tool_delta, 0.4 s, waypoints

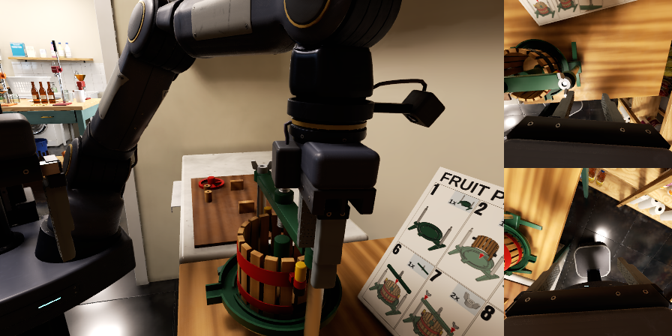R -219 157 189, 0 100 0, -76 0 -65, 110. L 65 175 243, 0 100 0, 6 0 -100, 52. Base. Camera 436, 0 33 94, 100 -1 0

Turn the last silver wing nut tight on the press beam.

R500499500500500500500 L537461500499500467501 B500500500
